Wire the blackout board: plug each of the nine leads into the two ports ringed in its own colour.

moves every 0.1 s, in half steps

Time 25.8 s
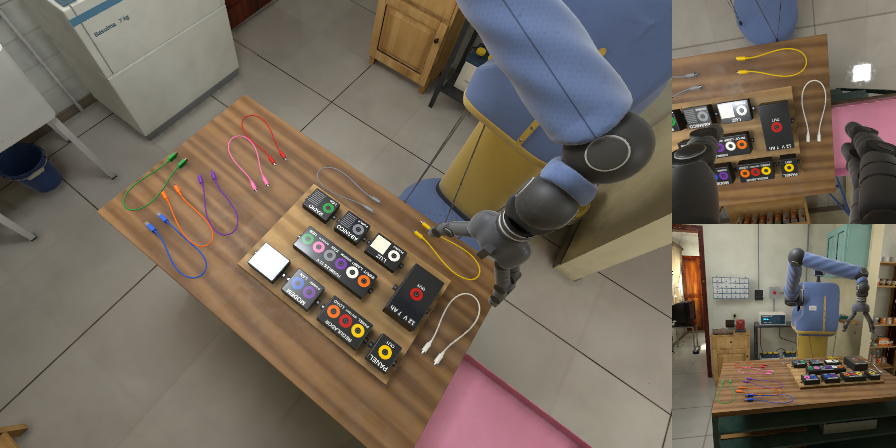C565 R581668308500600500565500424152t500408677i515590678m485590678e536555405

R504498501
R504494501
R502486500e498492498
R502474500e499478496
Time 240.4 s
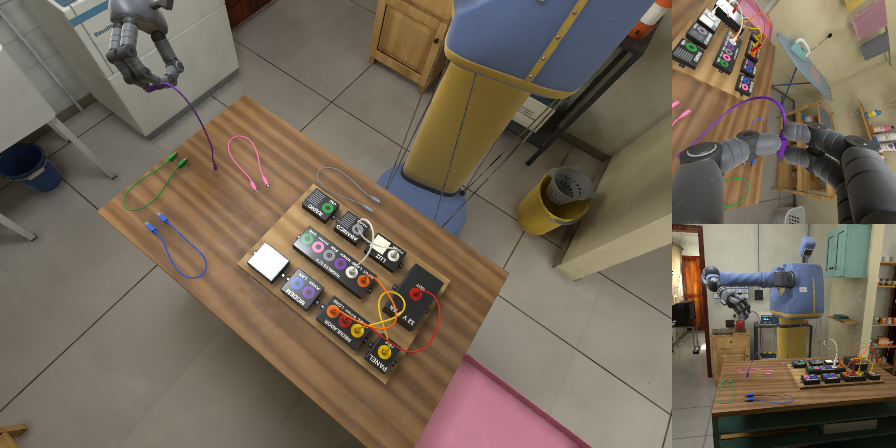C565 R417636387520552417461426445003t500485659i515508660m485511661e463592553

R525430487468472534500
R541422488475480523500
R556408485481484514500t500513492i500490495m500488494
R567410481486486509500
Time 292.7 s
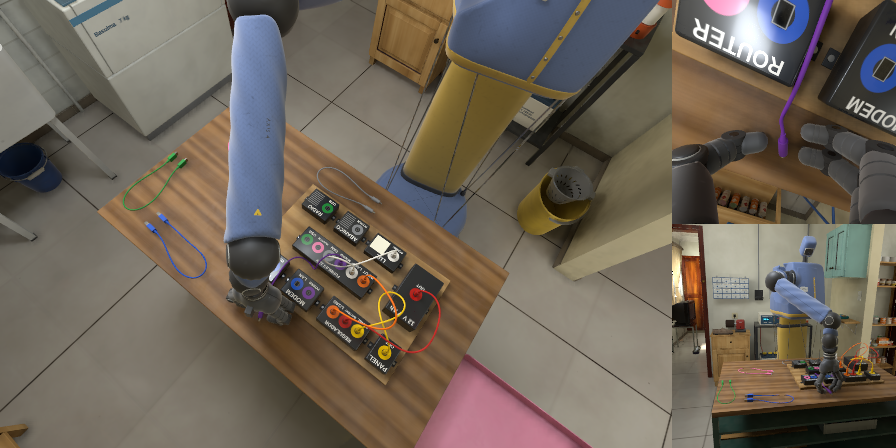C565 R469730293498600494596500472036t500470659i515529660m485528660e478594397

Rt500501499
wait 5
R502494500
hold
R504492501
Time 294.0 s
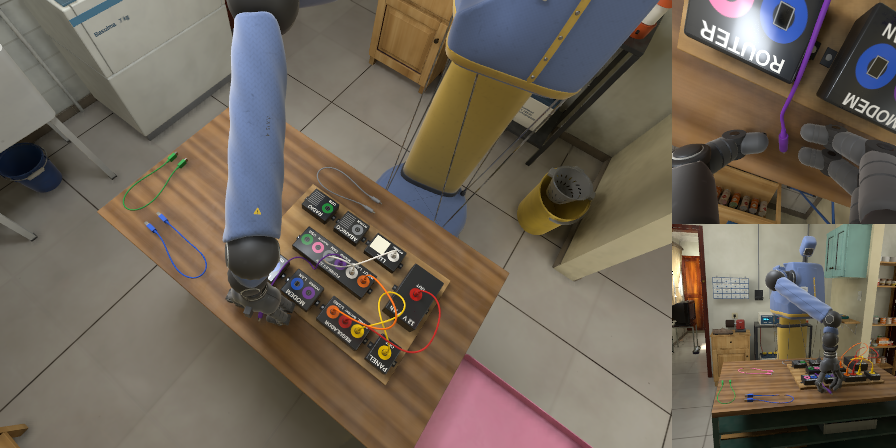C565 R469728292498600494596500472036t500470659i515528660m485528660e478592397

R497470483
R496464479
R495456474
R495458474
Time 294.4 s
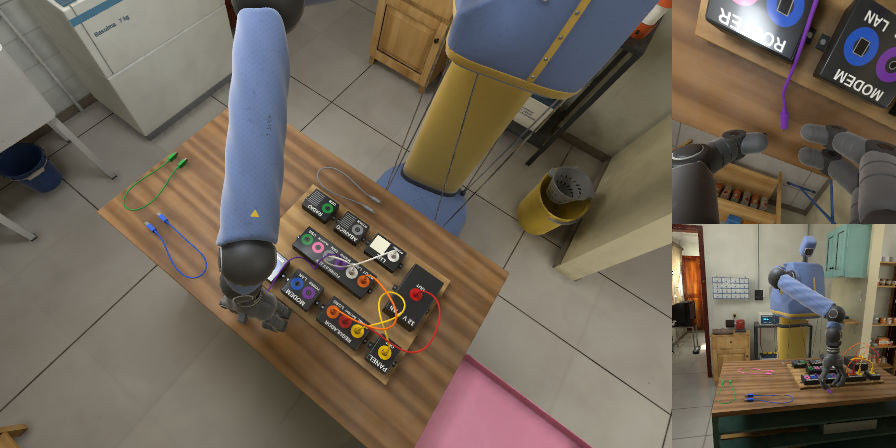C565 R467721288498600493596500472036t500470659i515528660m485528660e480589394

R498468479
R499482485
hold
R502496500
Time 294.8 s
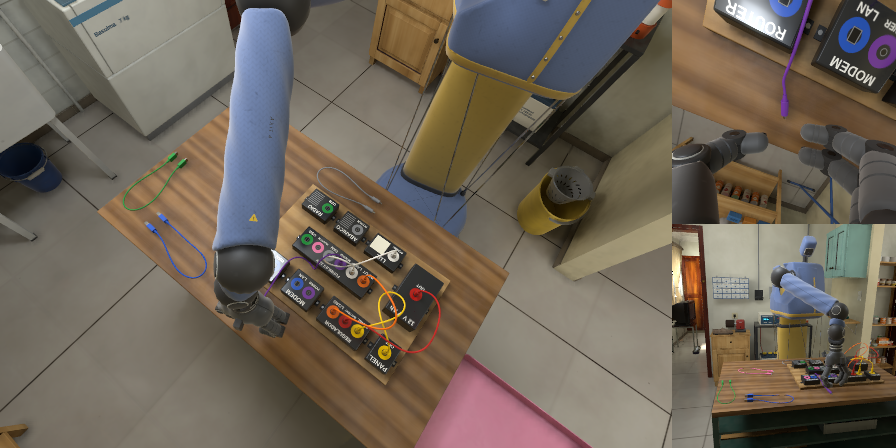C565 R466718285498600494596500472036t500470659i515528660m485528660e483588391

hold
hold
R506504511507500497500t500505500i500495500m500495500
R508512522515498497500
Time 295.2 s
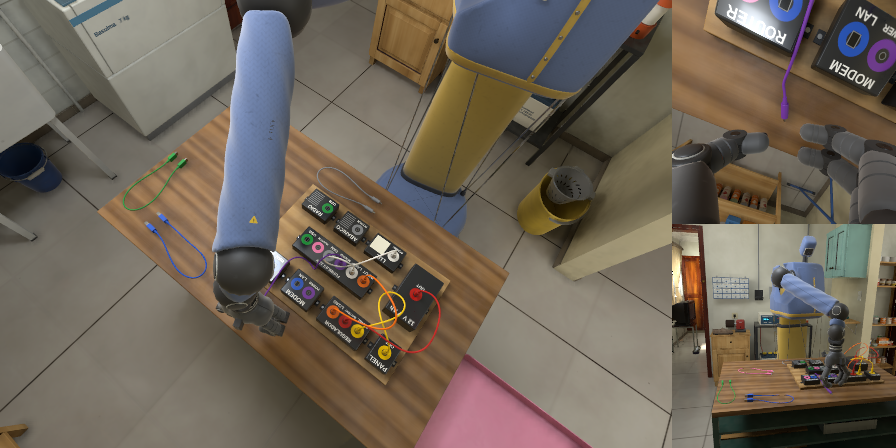C565 R467718286500600497596499472031t500472659i515526660m485526660e484588390

R512518533526494495500i500495500m500495500
R514516540532494492500t500500499i500498499m500498499
R515514536528494493500t500508495i500492496m500492496
R511514525521496496500t500500499i500497499m500498499
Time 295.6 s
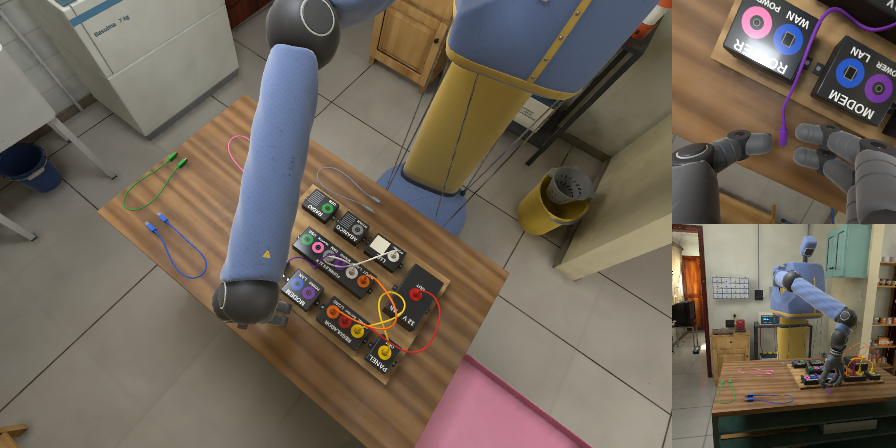C565 R469722293504599514597500476024t500476657i515522659m485522659e495594380

R507516518t500508496i500492497m500492497
R507516507t500497503i500503502m500503502
R500516508502500500500
R503514507t500496503
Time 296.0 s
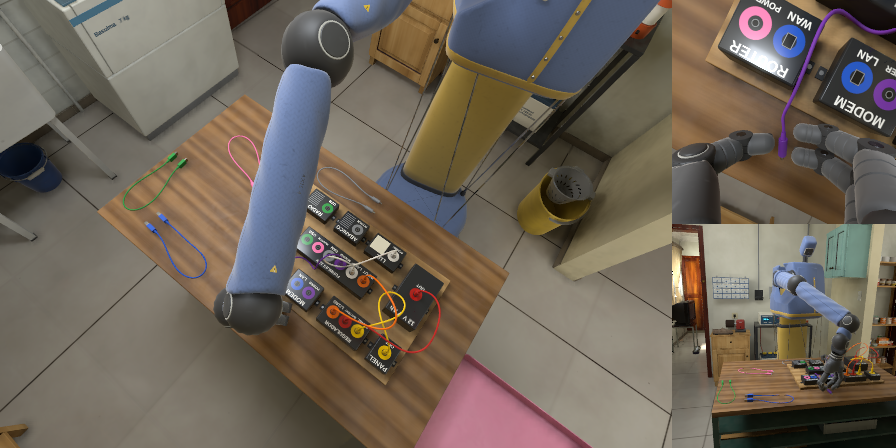C565 R469727295505598519597500476021t500477658i515521659m485521659e501599375

R504508503
R506502501
hold
hold
hold
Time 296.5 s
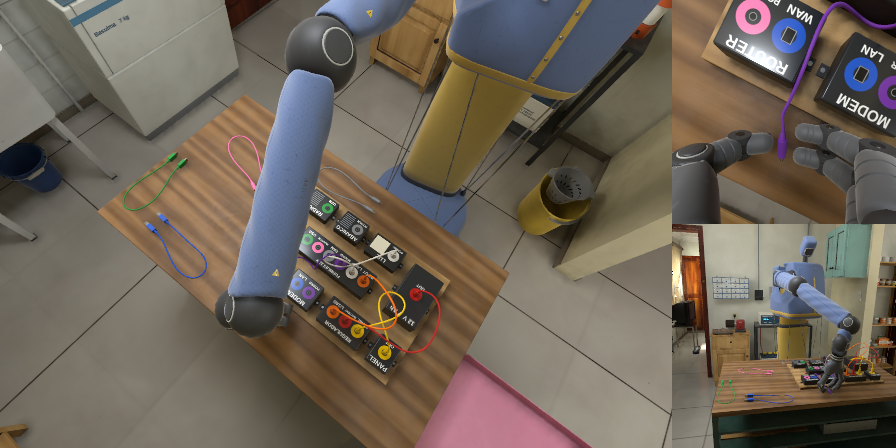C565 R469728294505598520597500477023t500476658i515522660m485522660e502600374

hold
hold
R505496507
hold
R503496507
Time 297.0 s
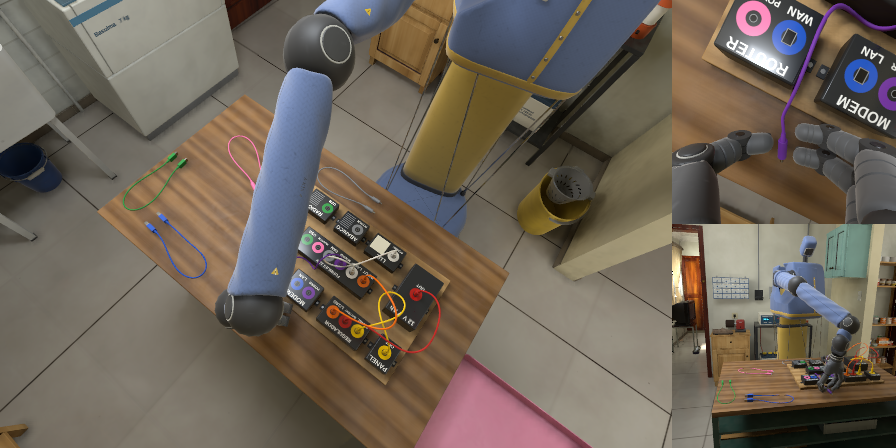C565 R469728295505598519597500477023t500476658i515522660m485522660e502600375

hold
hold
Rt500505500i500496500m500496500
Rt500506500i500495500
Rm500496500
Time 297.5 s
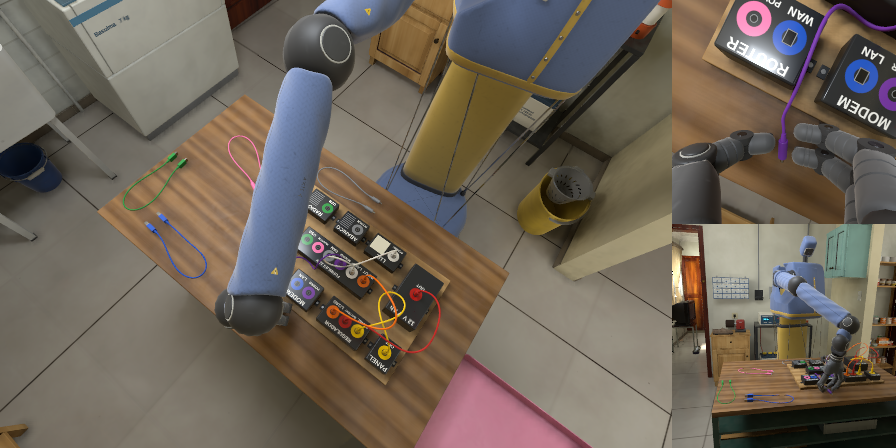C565 R469728295505598519597500477017t500480659i515519660m485520660e502600375

Rt500504500i500495500m500496500
Ri500495500m500496500
Rt500503500i500495500m500496500
Rt500503500i500495500m500496500
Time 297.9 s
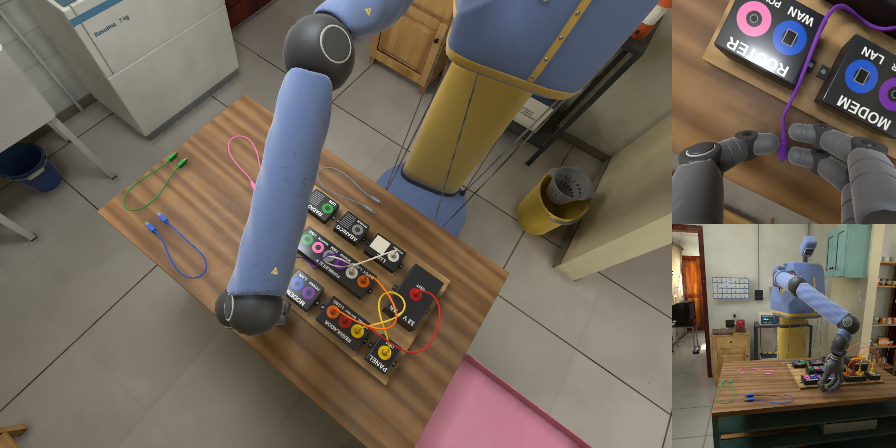C565 R469728295505598519597500477009t500483659i515514660m485516660e502600375

Rt500504500i500495500m500496500
Rt500504500i500495500m500496500
Rt500501500i500496500m500499500
Rt500506496i500496497m500495497
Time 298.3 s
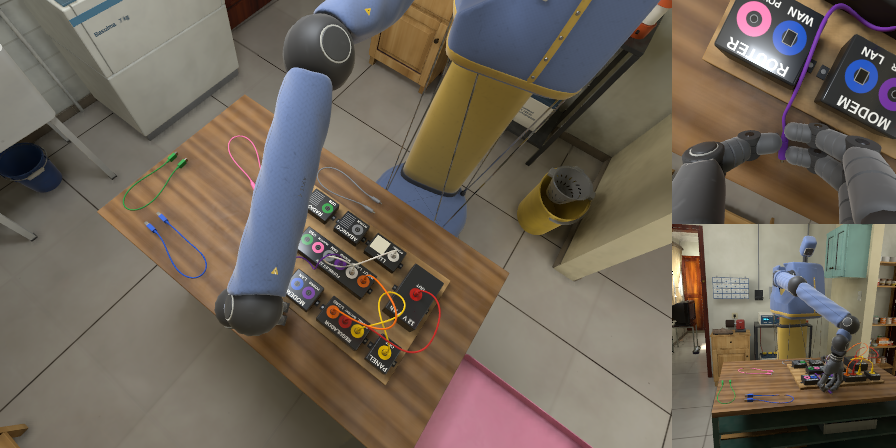C565 R469728295505598519597500477003t500486660i515510661m485513660e502600375

Rt500512491i500491494m500490494
Rt500518487i500487491m500485491
Rt500519487i500486491m500483491
hold
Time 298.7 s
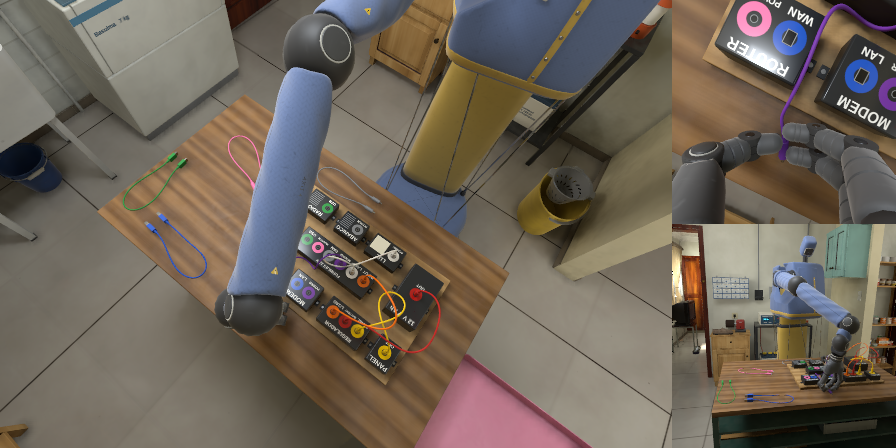C565 R469728295505598519597500477001t500487659i515507659m485513660e501600375

Ri500487492
Rt500519487
hold
hold
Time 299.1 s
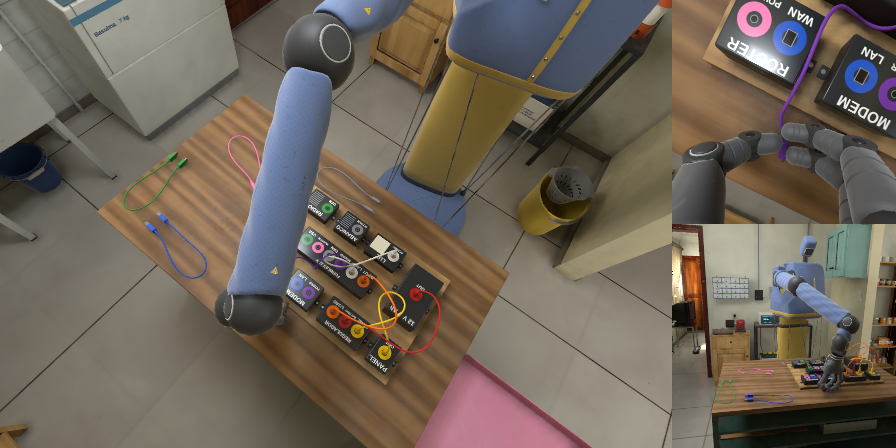C565 R469728295505598519597500476001t500487659i515506659m485513660e501600375

hold
hold
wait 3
R505488505
R505474505
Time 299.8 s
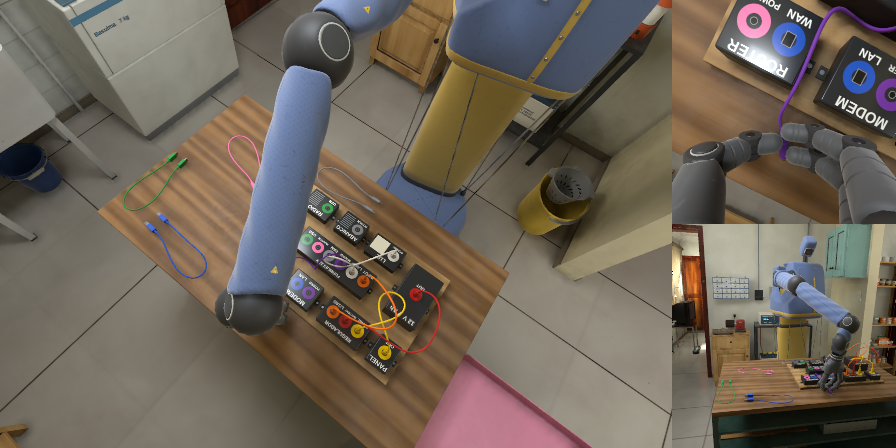C565 R469727295505598519597500477000t500487660i515505658m485513660e501599375

R503448505498500500500
R501426506496502497500t500520485i500488493m500482490e481456512
R502408509490514488500e454446537
R504404509482526478500e424454570
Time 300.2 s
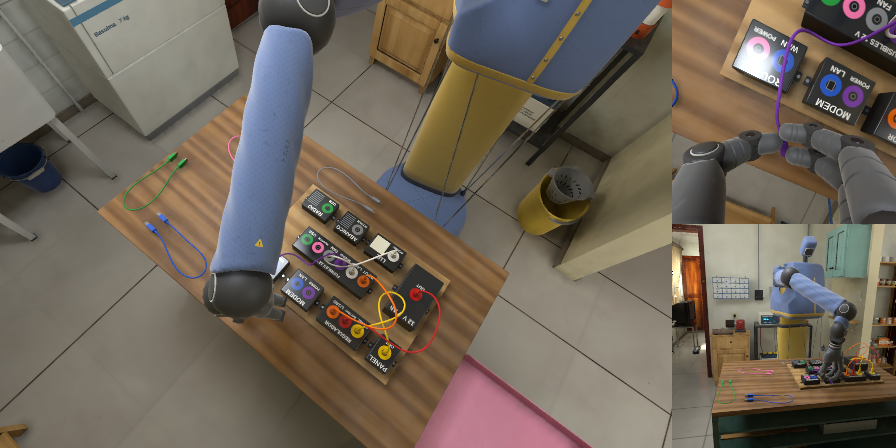C565 R469711295511599513595494470000t500486660i515504658m485513660e493588382

R505420513478540469500e410476590
R509442514479546461500e415506597
R511460515482552458500
R516478520485556452500
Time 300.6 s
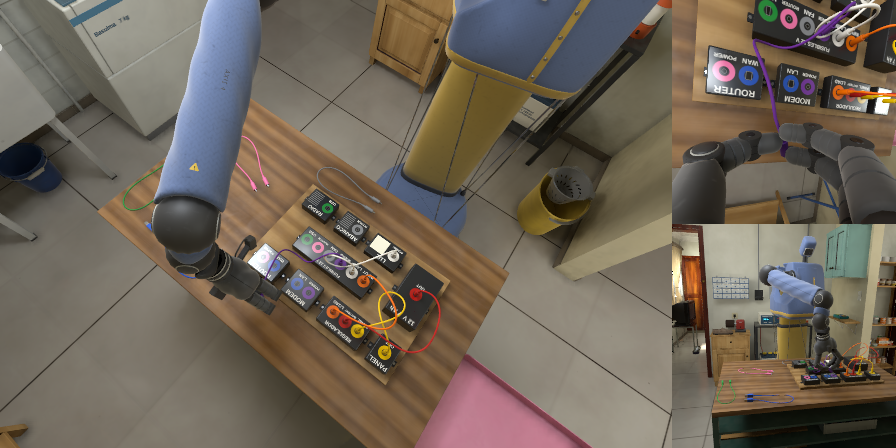C565 R472700297537593491575465443000t500486660i515503658m485513660e472585404

R518480522488560447500
R519492528493558445500
R521498529497554444500
R521500527501550445500
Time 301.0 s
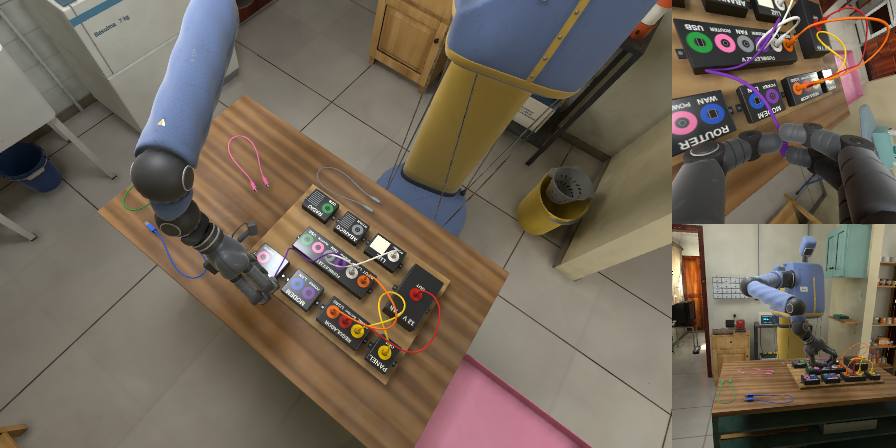C565 R477698301560574469530443423000t500486660i515503658m485513660e458602430

R521502527505548444500e477590591
R521502529508546442500e481572594
R523500529512544439500e486562587
R524500531518542434500e491560584
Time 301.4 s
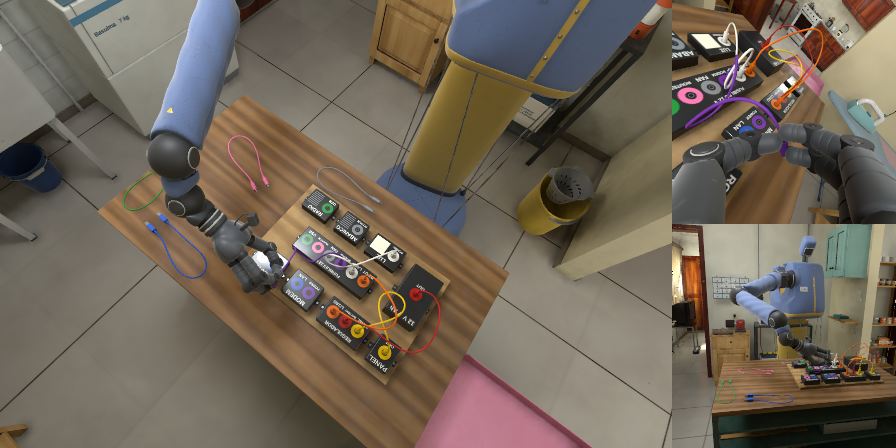C565 R481697306572550452480449417000t500486661i515503658m485513660e454616451

R524502531519536435500e499562575
R525506530518530440500e504570562
R523506525519524445500e512576549
R525516517521520449500e518576534
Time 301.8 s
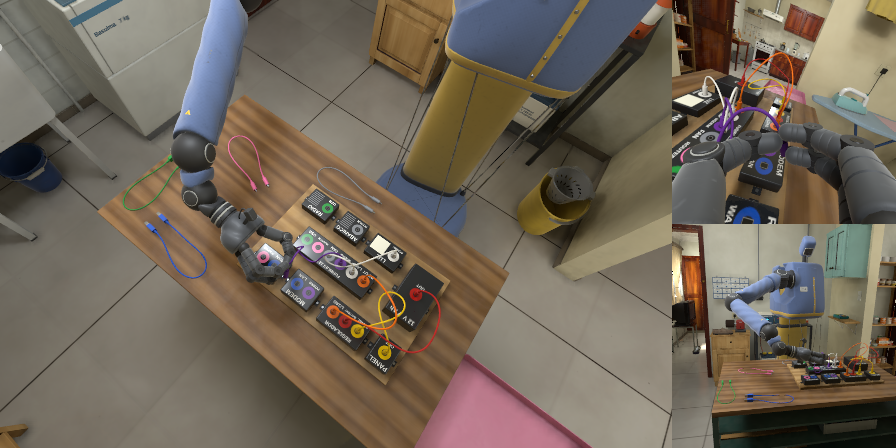C565 R486697311577527442447477418000t500486661i515503658m485513660e454628465

R531532506522516453500e523578515
R538542493517510465500e530578494
R543546480513506478500
R544536474
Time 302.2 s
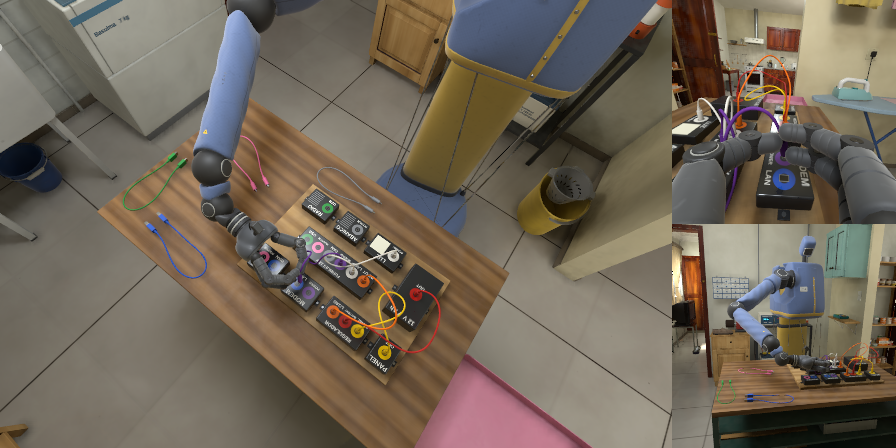C565 R493706308578517440439499421000t500486661i515503658m485513660e458642466

R538520473
R531504480
R523498486
R513498495
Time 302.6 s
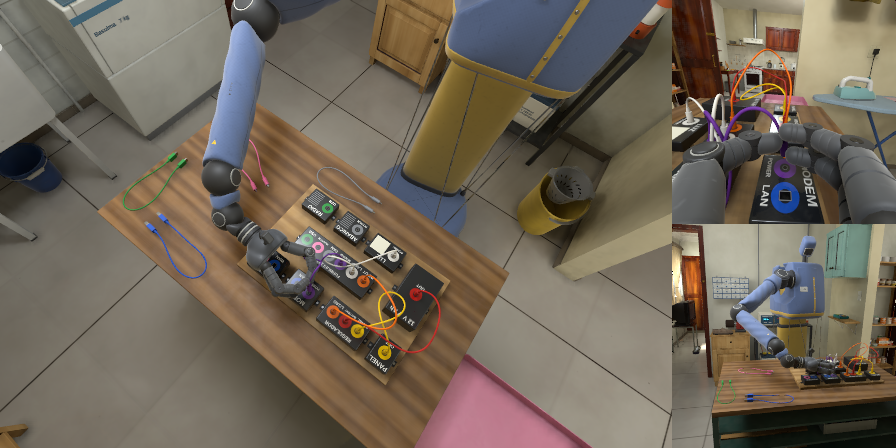C565 R498707305578517440439499421000t500486661i515503658m485513660e461646462

hold
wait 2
R504496501
hold
R502496498
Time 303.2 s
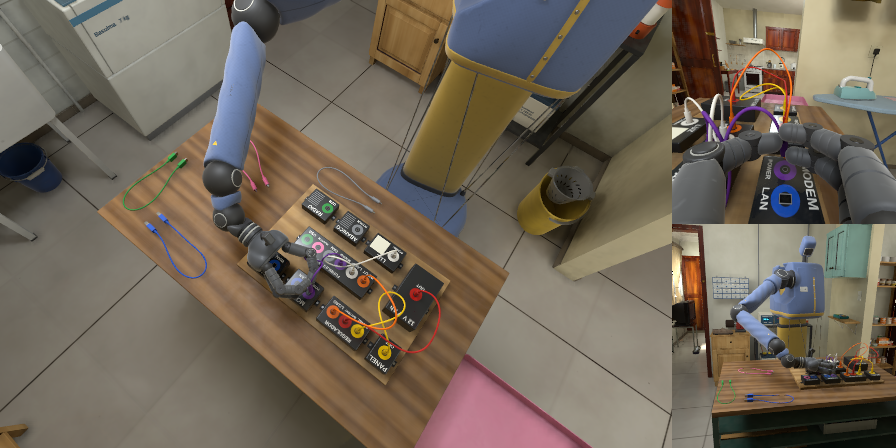C565 R499708304578517440439499421000t500486661i515503658m485513660e461646462

R503496496
hold
hold
hold
R502498502504502501500
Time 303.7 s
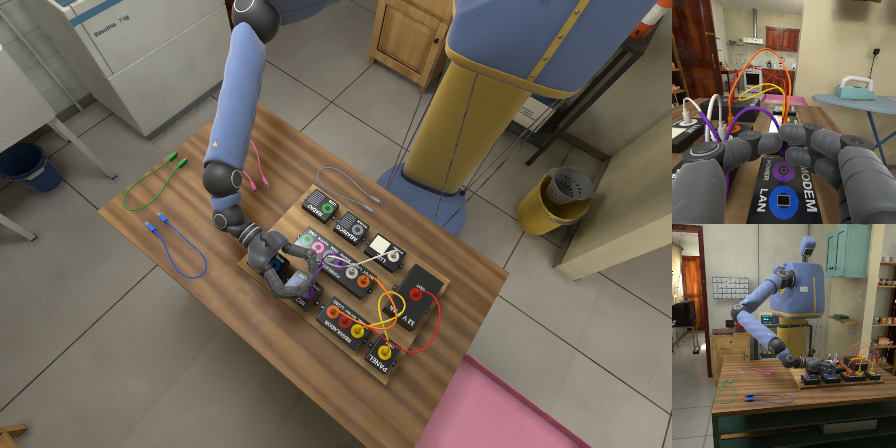C565 R499708303578517440439499421000t500486661i515503658m485513660e461646461

R500500500512502502500
R498502500515502505500
R498502500517502506500
R498504500513502505500
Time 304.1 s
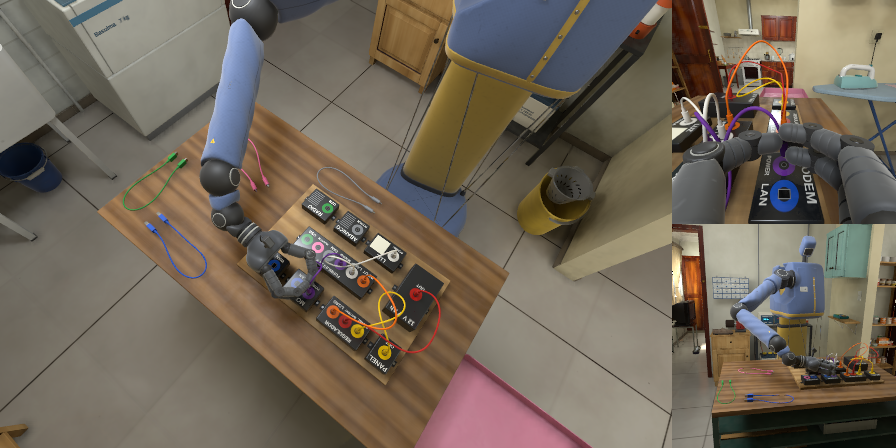C565 R498709303576525441438505422000t500486661i515503658m485513660e460643461

R500506500
R504508501
R506508499
R507506497
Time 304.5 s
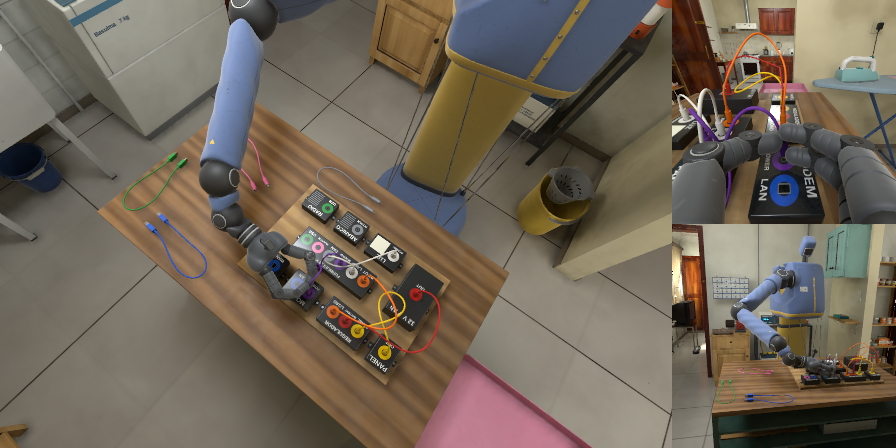C565 R498711303576527441437507422000t500486661i515503658m485513660e460643459

R508506500
R506506501
R504496501
hold
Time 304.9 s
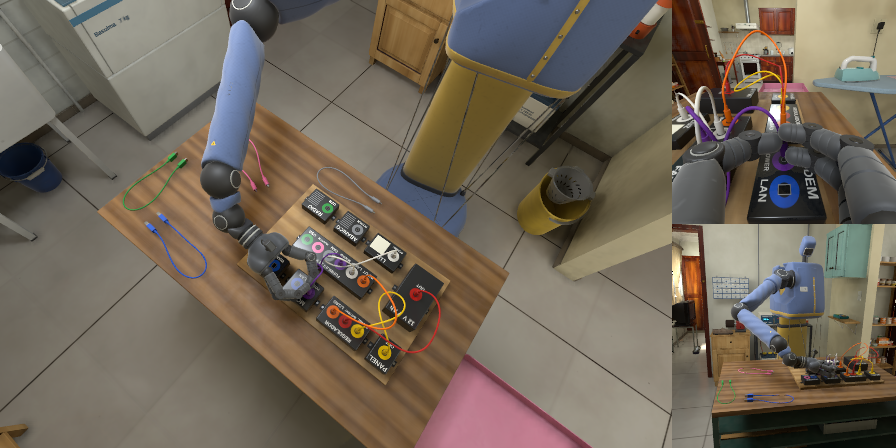C565 R498712303576527441437507422000t500486661i515503658m485512660e460644459

hold
hold
hold
hold
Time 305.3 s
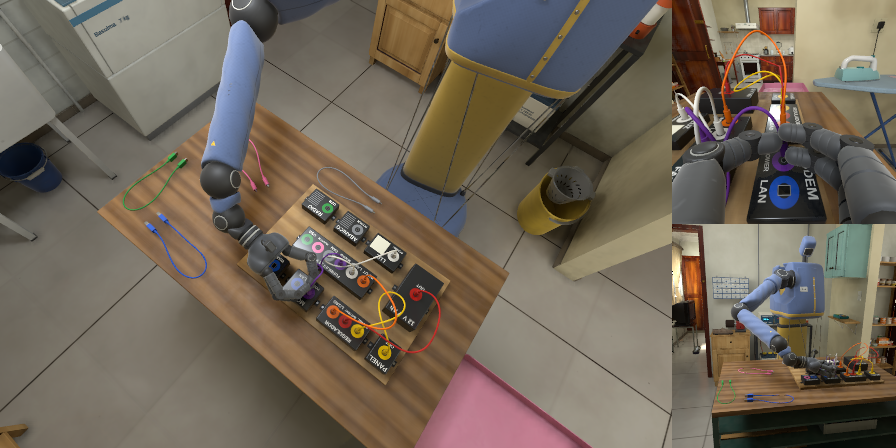C565 R499711303576527441437507422000t500486661i515503658m485512660e460644459

R504498501
R504500501502500502500
R504502503
R504506503502500502500
R504508501
